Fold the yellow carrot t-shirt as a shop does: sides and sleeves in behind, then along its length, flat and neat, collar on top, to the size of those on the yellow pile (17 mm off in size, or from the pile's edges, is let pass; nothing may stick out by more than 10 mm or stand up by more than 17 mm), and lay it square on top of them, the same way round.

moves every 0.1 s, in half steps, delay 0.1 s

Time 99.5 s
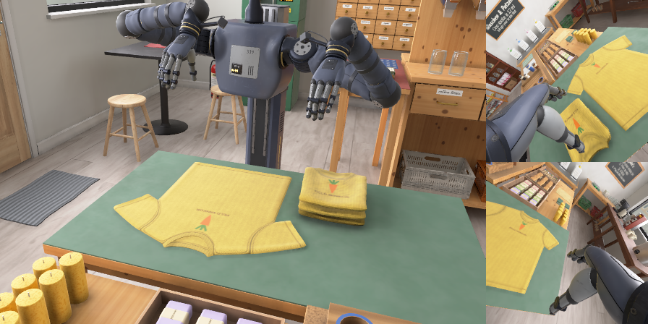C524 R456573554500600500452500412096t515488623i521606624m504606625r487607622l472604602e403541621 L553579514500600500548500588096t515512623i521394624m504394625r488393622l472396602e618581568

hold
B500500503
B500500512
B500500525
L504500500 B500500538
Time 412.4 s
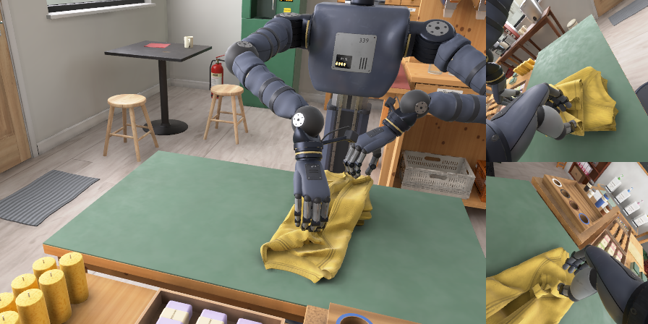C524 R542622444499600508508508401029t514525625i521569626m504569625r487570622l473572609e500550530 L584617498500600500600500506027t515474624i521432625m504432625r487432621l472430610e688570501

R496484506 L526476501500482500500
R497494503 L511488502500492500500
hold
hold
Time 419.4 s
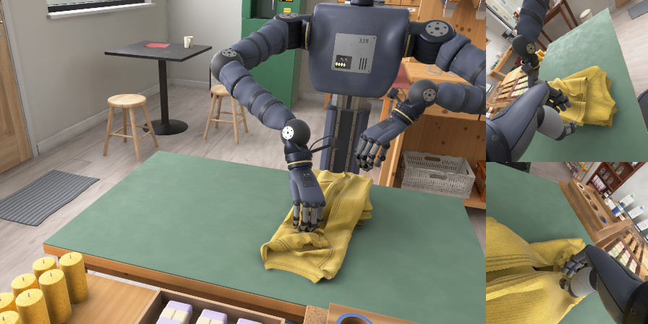C524 R543634458498600505527506404009t514535624i521560627m504558625r487559622l473561609e491557538 L589611498500600500598500522030t515475624i521431625m504431625r487430621l472429610e693567504

R509500465i500498499
R509500465
R509500467
R509498467497500499500
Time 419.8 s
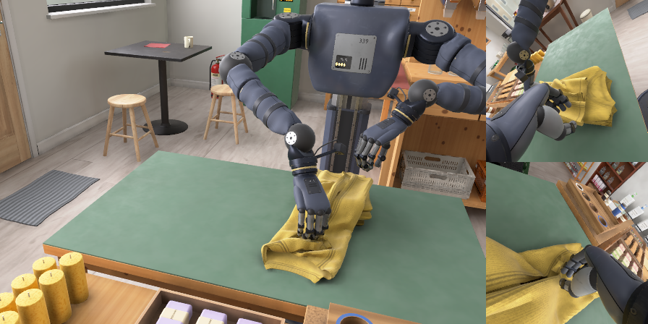C524 R545635450498600506527506404008t514535624i521558625m504558625r487559622l473561609e497559534 L589611498500600500598500522030t515475624i521431625m504431625r487430621l472429610e693567504

R509498465495500498500
R509498465493500498500
R509500465494500500500
R509498465494500500500
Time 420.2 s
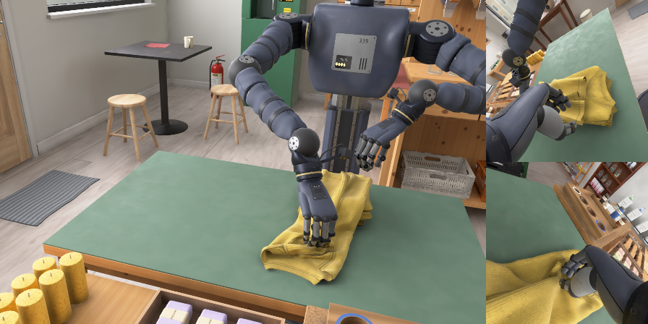C524 R547634443500600503527503404008t514535624i521558625m504558625r487559622l473561609e503560531 L589611498500600500598500522030t515475624i521431625m504431625r487430621l472429610e693567504

R508496468493502498500
R506496476493502498500
R505496483493500498500
R499488492t501501500e499490498
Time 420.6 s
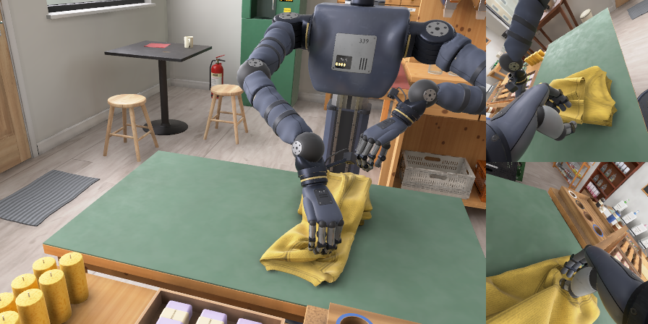C524 R549634436500600499527498404008t514535624i521558625m504558625r487559622l473561609e509562529 L590611498500600500598500522030t515475624i521431625m504431625r487430621l472429610e693567504

R494480502497504499500e487482498
R487466507500506500500e476474504
R483460512e469472507
R481454513500504500500
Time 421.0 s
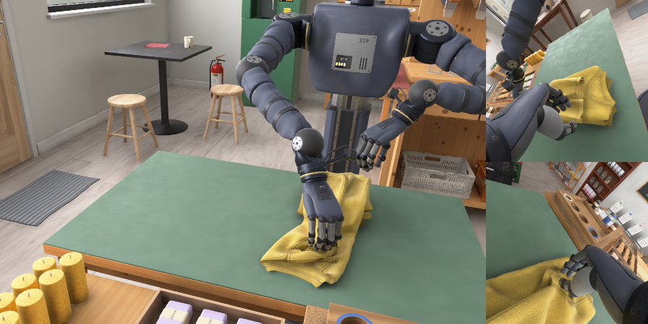C524 R548630436501600497525496403008t515535624i521558625m504558625r487559622l473561609e507559529 L590611498500600500598500522030t515475624i521431625m504431625r487430621l472429610e693567504

R479458518500506500500
R478464523502504499500
R476472528504504501500
R472476535504504501500
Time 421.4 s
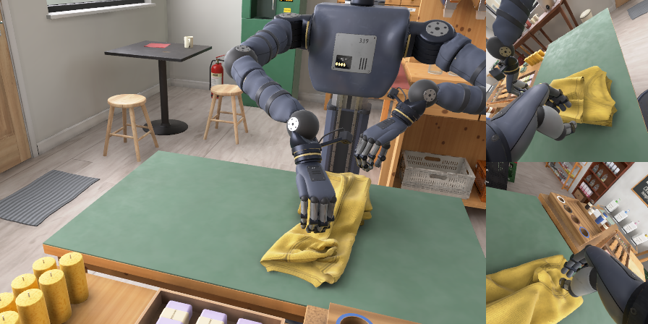C524 R544621439501600497522496402007t515536624i521558625m504558625r487559622l473561609e498553532 L590611498500600500598500522030t515475624i521431625m504431625r487430621l472429610e693567504

R470478540504504501500
R477486531504504501500
hold
hold
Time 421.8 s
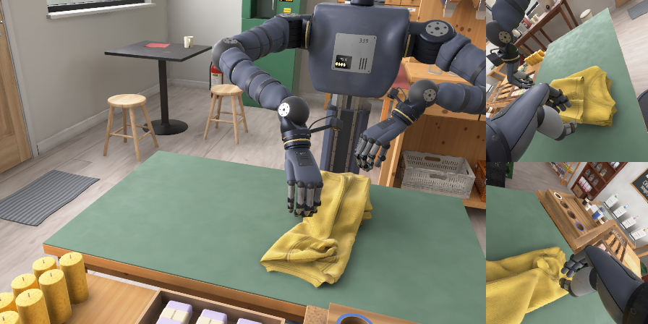C524 R538616447500600499518499402007t515536624i521558625m504558625r487559622l473561609e490549536 L589611498500600500598500522030t515475624i521431625m504431625r487430621l472429610e693567504

hold
hold
hold
hold
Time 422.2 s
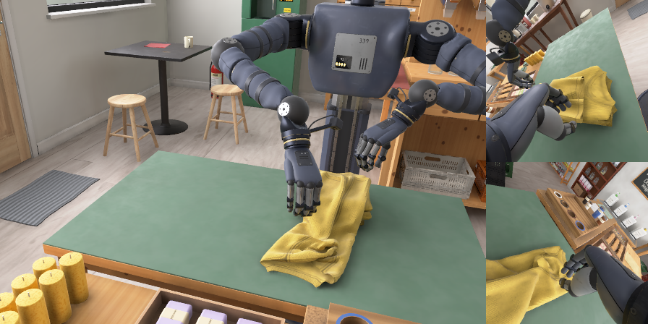C524 R538616447500600500518500402007t515536624i521558625m504558625r487559622l473561609e490549536 L590611498500600500598500522030t515475624i521431625m504431625r487430621l472429610e693567504

R498500501
R498500501
hold
hold
R517502494498506501500t500497500i500503500m500503500r500502500l500503500 L482500498501506497500
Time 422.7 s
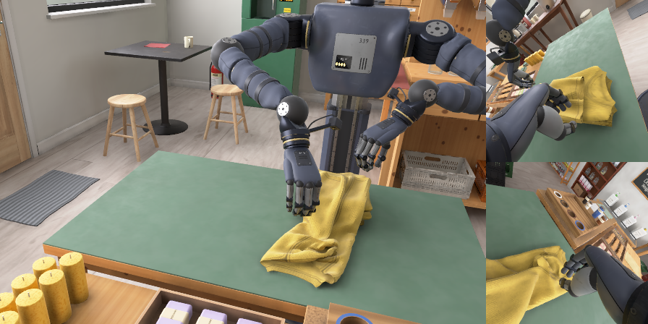C524 R538616447500600500518500402007t515536624i521558625m504558625r487559622l473561609e490549537 L589611498500600500598500522030t515475624i521431625m504431625r487430621l472429610e693567504

R535504485498514501500t500495500i500505500m500505500r500504500l500505500 L464500496500512494500
R542508481498516501500t500495500i500505500m500505500r500505500e539500473 L459500491499516492500
R538510480496518499500t500496500i500504500m500504500r500504500l500504500 L461502491500516494500
R534510484496518499500t500496500i500504500m500504500r500504500l500504500 L464502494500516494500
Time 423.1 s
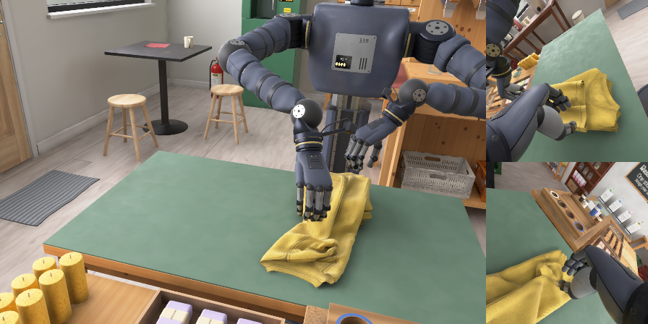C524 R544618444500600499509499400017t515531624i521563625m504563625r487564622l473566609e495550533 L583611497504600500599496513030t515476624i521431625m504431625r487430621l472429610e686569499

R531512487496516501500t500496500i500504500m500504500r500504500l500504500 L467502497500516494500
R528514488496516501500t500495500i500504500m500504500r500504500l500504500 L471502497500514494500
R526516489496518499500t500496500i500504500m500504500r500504500l500504500 L473504497500514494500
R522518490497516499500t500495500i500504500m500504500r500504500l500504500 L476504498500516494500
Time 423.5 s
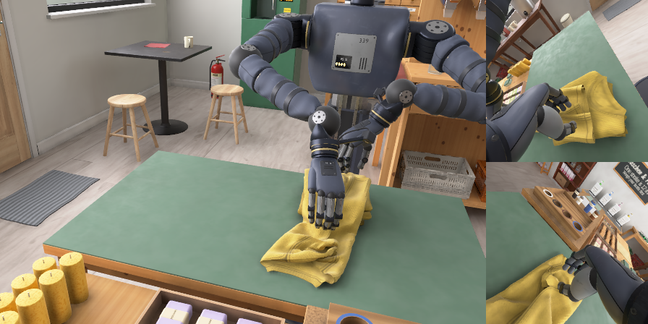C524 R550620441499600496497496400026t515527624i521567625m504567625r487568622l473570609e503552529 L577612496508600499600492503030t515476624i521431625m504431625r487430621l472429610e676570494

R516518492498516501500t500496500i500504500m500504500r500504500l500504500 L480502498500516494500
R511518494496518501500t500495500i500504500m500505500r500504500l500504500 L487504498500514494500
R508518497496516501500r500503500l500503500 L491506499500514494500
R503526501498510501500m500502500 L494514502
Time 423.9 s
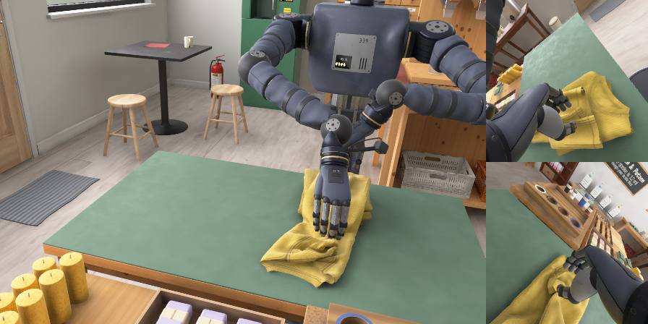C524 R554624439499600494484494401036t515521624i521573625m504573625r487573622l473575609e509555527 L573613495513599498599487491030t515476624i521431625m504431625r487430621l472429610e669569492

R501530502 L496522501
R500534500e509514501 L498530501500500500500
R500536500e511514500 L498532501
R500532500e511516500 L498528501
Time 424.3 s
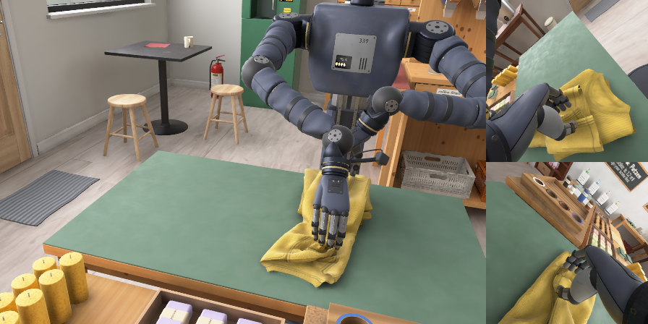C524 R554630439499600493480493402040t515519624i521574625m504575625r487575622l472577609e512559527 L572617495515599498598485488030t515476624i521431625m504431625r487430621l472429610e667571492

R500522500 L498522501
R500510500
hold
R501500502
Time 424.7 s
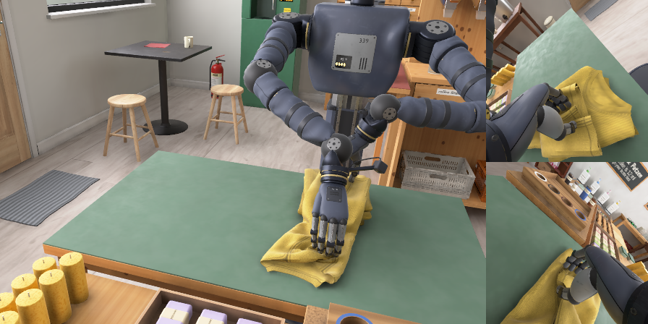C524 R554635439498600493480493402040t515519624i521574625m504575625r487575622l472577609e513562527 L571622496515599498598485488030t515476624i521431625m504431625r487430621l472429610e667573493

hold
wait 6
Rt500502500r500495500l500495500 Lt500499500i500501500r500505500l500504500
Rt501512498i500494499m500497499 Lt501490498i500505499m500503499r500506500l500505500
Rt502522495i500489498m500494498 Lt502482496i500510498m500505499
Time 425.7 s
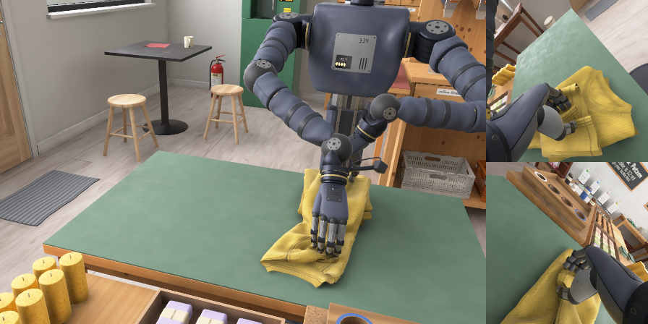C524 R554635439498600493480493402040t515519624i521574625m504575625r487574622l472576609e513562527 L571622496515599498598485488030t515475624i521431625m504431625r487430621l472429610e667573493

Rt502524493i500487497m500493498r500497500l500498500 Lt502480494i500511497m500506498r500503500l500503500
Rt502521493i499488497m500492499r500496500l500496500 Lt502483494i500510497m500506498r500503500l500503500
Rt501511497m500494500r500495500l500495500 Lt500492497i500505499m500504499r500503500l500504500
Rt500504500i500495500m500495500r500495500l500495500 Lt500495499i499504499m500503500r500503500
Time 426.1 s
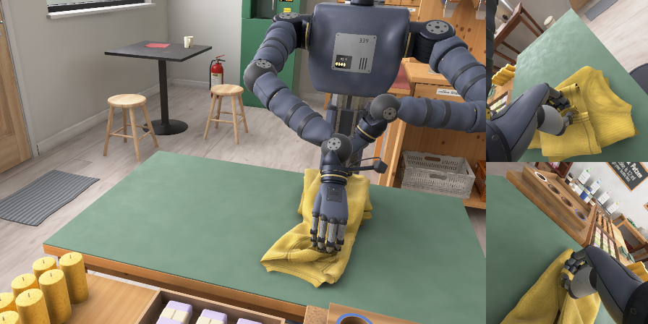C524 R554635439498600493480493402003t517545618i521560622m504567623r487568622l472570609e513562527 L571622495515599498598485488002t517456619i521442623m504437623r487437621l472435610e667573493

Rt500501501i500496500m500497500r500495500l500495500 Lt500496499i499504499r500503500l501503500
Rt500499501m500498500r500496500l500495500 Lt501493498i500507498m500503500r500503500l501503500
Rt499498502i500497500m500498501r500496500l500496500 L502500499t501494498
Rt500502500i500495499m500498500r500497500l500497500 Lt501489495i500510497m500504499r500502500l500502500
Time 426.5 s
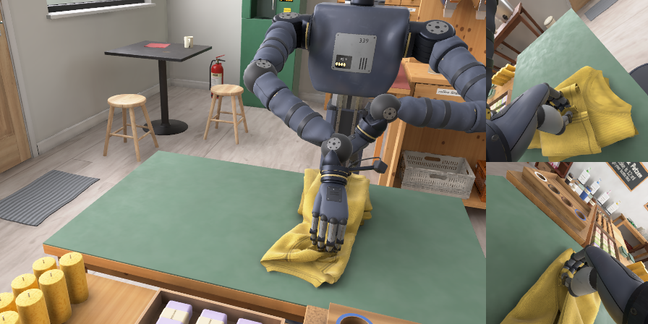C524 R554635439498600493480493402000t517545619i520560624m504562623r487562622l472564609e513562527 L571622496515599498598485488000t516455620i521441624m504441623r487441621l473439610e667573493

Rt500505499i500494499m500497500r500497500l500498500 Lt501488495i499511497m500504499r500502500l500502500
Rm500497499r500497500l500497500 Lr500502500
Rt501513495i500490497m500495499 Lt502483492i499514495m501505499r500502500l500502500
Rt501513494i500489496r500498500l500498500 Lt503482491i499515494r500502500l500502500
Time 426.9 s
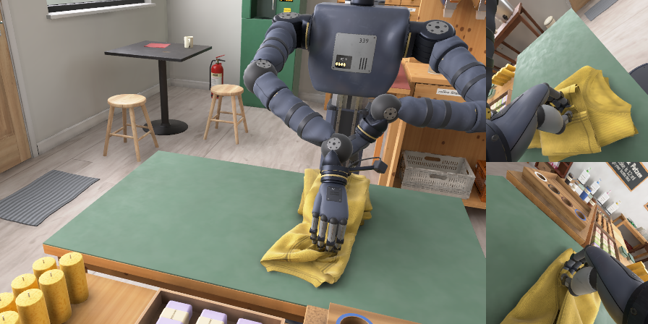C524 R554635439498600493480493402000t516544621i521558624m504559624r487558622l472560609e513562527 L572622495515599498598485488000t516454620i521442624m504443623r487443621l473441610e667573493

Rt503521489i499484494m500494498r500498500l500498500 Lt503479489i499517493m500507498r500502500
Rt503522488i499483493m500494498r500498500 Li499518493r500502500l500502500
Rt503522488l501498500 Lt503479489m500507497
Rt503523488i498482493m501494498r500498500 Lt503479488i497519492m501508497r500502500l500502500
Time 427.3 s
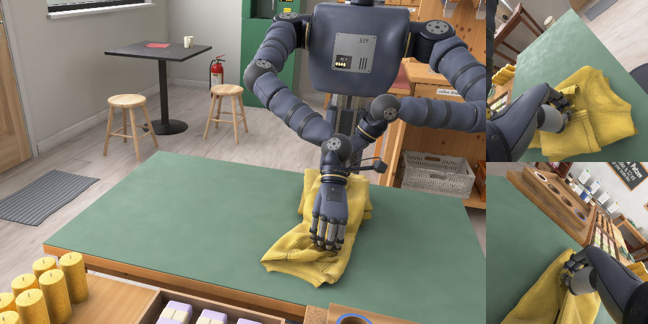C524 R554635439498600493480493402000t516546621i521558625m504555623r487556622l472558609e513562527 L572622495515599498598485488000t516453620i522442625m504444624r487445622l473443610e667573493

Ri497481493l500498500 Lt503478488
Rt503523487r500498500 Li498520492
Rt503524487i499480492m500493498l500498500 Lr500501500l500501500
Rr500498500 Lm501509496r500501500
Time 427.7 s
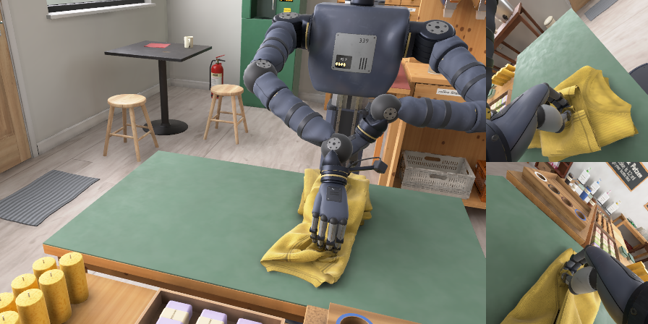C524 R554635439499600493480493402000t516547621i520558625m505554623r487553622l472555609e513562527 L572622495515599498598485488000t515452620i521441625m504444624r487447622l473445610e667573493

R498496501i500479491m500493497 L499498503t504478488r500502500l500501500
R496490501t504525486l500499500 L498494501i492516493
R490480501m501492497r500499500 L494486502m500510496l500501500
R486472503i492483493r500499500l500498500 L491480503i493518492
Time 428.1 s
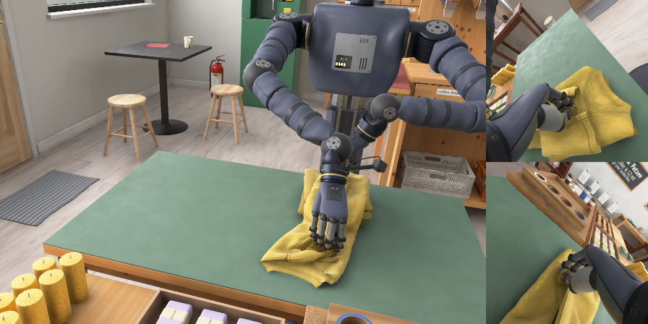C524 R554635439499600493480493402000t517549620i528555625m504554624r487551622l472554609e512561527 L572621496515599498598485488000t515451620i526444625m504444625r487449622l473446610e667573493

R483464506t503522487i491486494m501491496 L489474504t506479488i497520491
R479458507r500499500 L487470505r500501500l500501500
R485468505t504523487i492484493m501490496 L491478503m502512495
Ri494482492 L496490501
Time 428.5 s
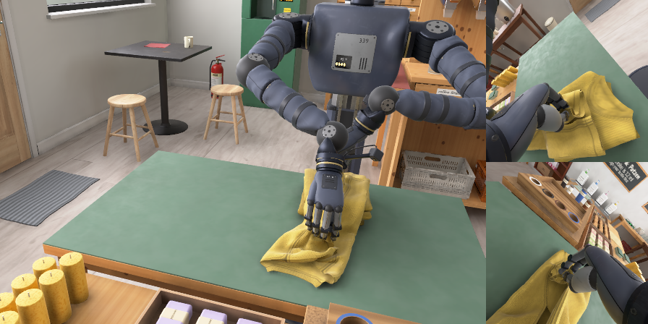C524 R551627440498600493480493402000t515551620i526554625m503555624r487550622l472552610e507557528 L569616496515599498598485488000t510450619i517443625m502443626r487449622l472447610e664571491

R500498500i496480491 Lt509478488i502521491
Rt506522487r500499500
Ri498478490 Lm502513494
Rl500499500 Ll500501500
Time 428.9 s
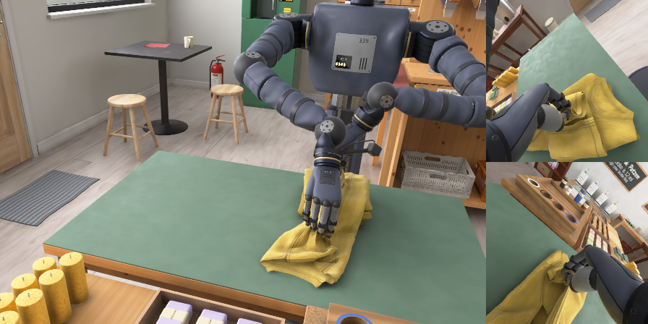C524 R550626440499600493480493402000t513551620i520559627m503557626r487550622l472552609e506556529 L569615496515599498598485488000t513450620i524444626m503443626r487450622l472448610e664571491

Lr500501500
hold
hold
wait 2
R490488508504500499500e488484502 L487490507499502498500
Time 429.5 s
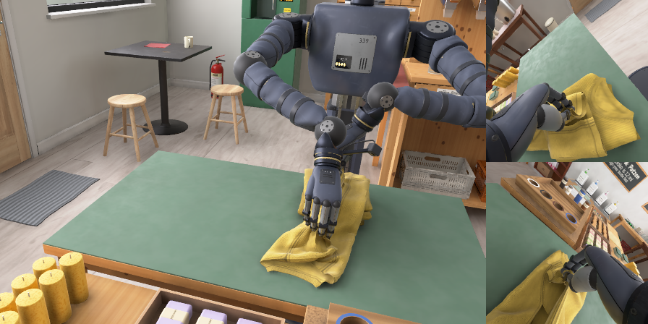C524 R550625440498600493480493402000t514551620i521559627m503557626r487549622l472551609e506556529 L569615496515599498598485488000t513450620i525445625m503443626r487450622l472449610e664571491

R478478514508500497500 L477482512501502496500
R469476515508500497500 L472480516501502496500
R472480516510500499500 L469482515499502496500
R474480518510500499500 L473484514499502496500
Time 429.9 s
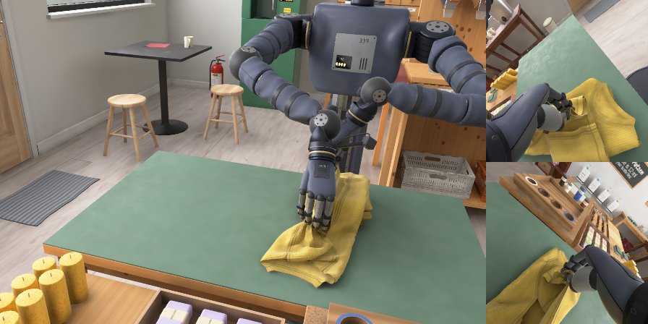C524 R547623442500600497480497402000t514551620i521559627m503557626r487549622l472551609e502553530 L566613498517599498598483487000t513450620i525445625m503443626r487451622l472449610e658570489

R474482518510500499500 L475488513
R473484518510500499500 L475492513499502498500
R473486518508500497500 L476494515499504496500
R473488520506500498500 L476498515
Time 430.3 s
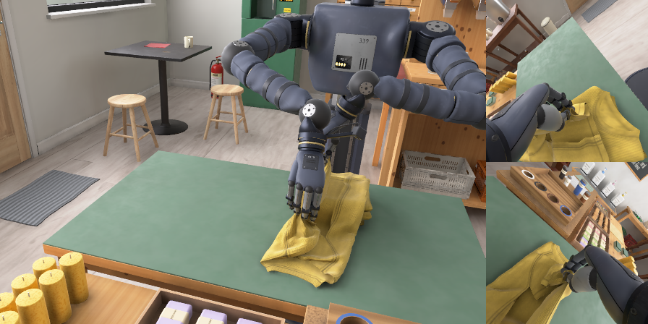C524 R540618447501600505480505402000t514551620i521559627m503557626r487549622l472551609e497550532 L559609501519598497597481485000t513450620i525445625m503443626r487451622l472449610e651569488

R471490521e472486516 L478500514e476494498
R472490523e471486519 L479502514
R473492525e469490521 L479504512
R471494525 L478506514
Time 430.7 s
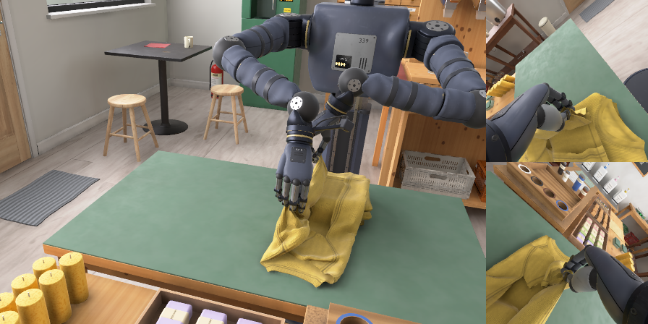C524 R535616451501600507480507402000t514551620i521559627m503557626r487549622l472551609e491548536 L555609504520598496596479484000t513450620i525445625m503443626r487451622l472449610e645568487

R470494523 L478504514
R470496523 L479506514
R472498523 L481506511
R471500521 L479508512
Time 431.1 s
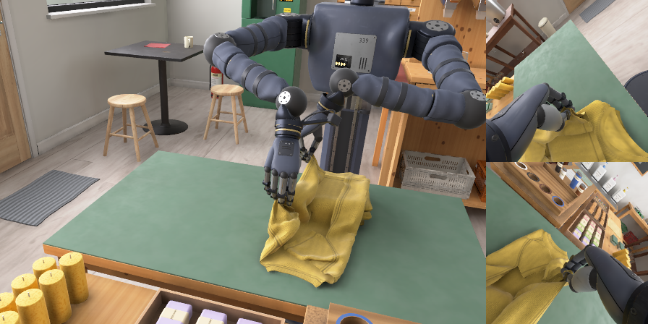C524 R527615457501600507480507402000t514551620i521559627m503557626r487549622l472551609e484546541 L549611507520598496596479484000t513450620i525445625m503443626r487451622l472449610e640569488

R471504519 L478510510
R468512518 L478512510
R470516517 L480516509
R469520515e483502519 L481518511
